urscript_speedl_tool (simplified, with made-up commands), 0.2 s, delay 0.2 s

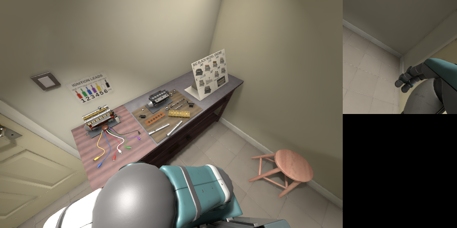R -395 637 -128, 0 100 0, -95 0 -32, 60, tips 15 10 125, 24 84 126, 6 85 125. Base. Head -11 50. Camera 1721, 0 77 64, 100 0 0

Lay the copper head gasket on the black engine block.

speedl(in_tool([0.000, 0.000, 0.000, 0.00, 0.00, 0.00]), a=5)
rq_move(96)
set_thumb([0.000, 0.000, 0.000])
set_index([0.000, 0.000, 0.000])
set_middle([0.000, 0.000, 0.000])
set_base([0.000, 0.000, -0.38])
set_head([0.00, 0.00])
